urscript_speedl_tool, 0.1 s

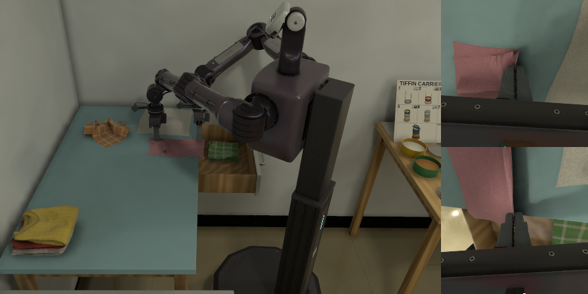R -53 986 1483, 1 91 -41, -3 41 91, 2. L -239 985 1474, 0 99 -11, -3 11 99, 2. Base. Camera 1868, 2 57 82, 100 -4 0

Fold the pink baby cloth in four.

speedl(in_tool([0.000, 0.000, 0.000, 0.00, 0.00, 0.00]), a=5) # right
rq_move(221) # right
speedl(in_tool([0.000, 0.000, 0.000, 0.00, 0.00, 0.00]), a=5) # left
rq_move(223) # left
set_base([0.000, 0.000, 0.00])
